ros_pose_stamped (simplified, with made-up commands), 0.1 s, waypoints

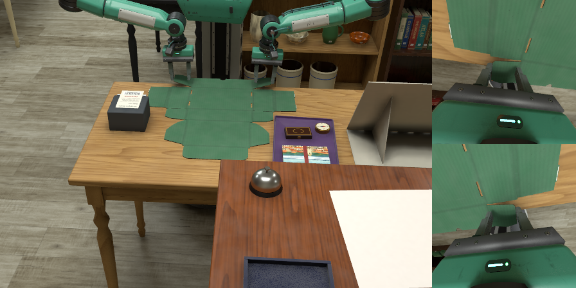R 401 -80 35, 0 5 -100, 9 -99 -5, 53. L 369 235 35, 1 -5 -100, 11 -99 5, 53. Base. Camera 2074 330 954, -80 -13 -58, -16 99 0
right_pose: {position: {x: 0.4010, y: -0.0798, z: 0.0354}, orientation: {x: -0.999, y: -0.046, z: 0.000, w: 0.025}}
right_gripper: {position: 0.0526}
left_pose: {position: {x: 0.3693, y: 0.2347, z: 0.0353}, orientation: {x: 0.998, y: 0.054, z: 0.003, w: 0.024}}
left_gripper: {position: 0.0526}
base: {forward: 0.0000, left: 0.0000, turn_left: 0.000}

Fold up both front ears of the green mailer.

right_pose: {position: {x: 0.3997, y: -0.0697, z: 0.0457}, orientation: {x: -0.998, y: -0.046, z: 0.001, w: 0.036}}
right_gripper: {position: 0.0499}
left_pose: {position: {x: 0.3702, y: 0.2251, z: 0.0458}, orientation: {x: 0.998, y: 0.053, z: 0.003, w: 0.035}}
left_gripper: {position: 0.0497}
base: {forward: 0.0001, left: -0.0003, turn_left: 0.000}
